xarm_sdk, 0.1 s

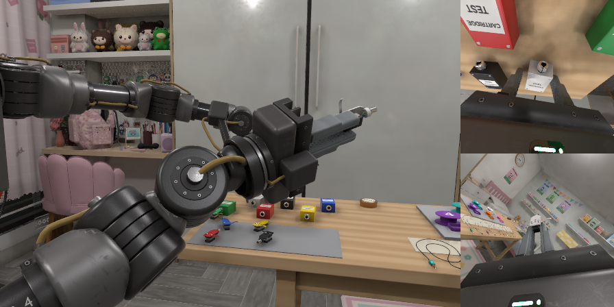R 706 103 310, 77 58 27, 9 -52 85, 13. L 490 785 20, 11 43 -90, -97 24 0, 56. Camera 674 -374 348, -23 96 -15, 97 23 0
right.set_servo_cartesian([705.5, 103.3, 310.4, 72.3, -27.0, 135.5])
right.set_gripper_position(101)
left.set_servo_cartesian([490.4, 785.3, 19.8, -179.9, 26.2, -103.8])
left.set_gripper_position(433)

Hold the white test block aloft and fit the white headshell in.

right.set_servo_cartesian([705.4, 103.3, 310.6, 72.2, -27.0, 135.5])
right.set_gripper_position(0)
left.set_servo_cartesian([489.9, 785.4, 19.5, -179.9, 26.3, -103.9])
